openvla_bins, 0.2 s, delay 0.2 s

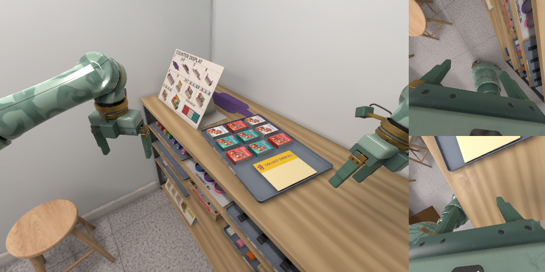R 334 100 447, -27 76 59, 90 -2 43, 84. L -210 42 520, 0 80 59, 99 7 -10, 110. Base. Head 7 36. Camera 513, 0 -80 -60

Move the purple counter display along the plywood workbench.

136 129 137 113 176 163 181 128 128 128 128 128 128 255 128 128 128 128 128
